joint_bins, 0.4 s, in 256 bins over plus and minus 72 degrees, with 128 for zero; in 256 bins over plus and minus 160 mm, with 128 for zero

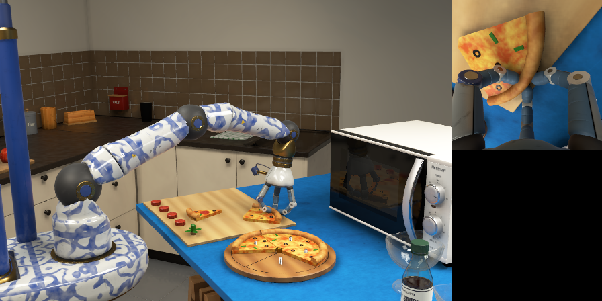R joints -8 63 -5 45 5 82 4, 648 62 13, -17 -1 -98, 98 0 -17, 19, tips 0 -21 131, 14 9 132, -13 9 132. Torso joints 587. Base. Camera -159 -1321 579, 41 88 -22, 90 -43 -2

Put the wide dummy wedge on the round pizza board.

128 127 128 128 128 129 128 2 128 131 127 126 126 126 130 126 126 128 128 128 128
